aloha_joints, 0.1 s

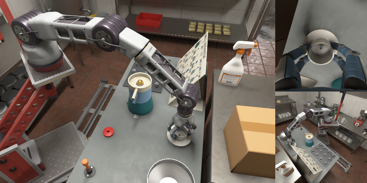R joints 58 77 52 0 51 140, 587 -632 829, 0 0 -100, -95 32 0, 53, tips 19 -35 146, 18 34 146, -18 35 146, -18 -36 146. Torso joints 544. Base. Camera 153 -955 1625, 37 60 -71, 83 -55 -3
[1.019, 1.340, 0.901, -0.004, 0.899, 2.452, 0.42, 0.019, -0.035, 0.146, 0.018, 0.034, 0.146, -0.018, 0.035, 0.146, -0.018, -0.036, 0.146, 0.544, 0.000, 0.000, 0.000]

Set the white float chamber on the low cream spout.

[1.014, 1.259, 0.989, -0.004, 0.891, 2.457, 0.30, 0.018, -0.018, 0.142, 0.018, 0.009, 0.139, -0.018, 0.008, 0.140, -0.018, -0.010, 0.139, 0.544, 0.000, 0.000, 0.000]
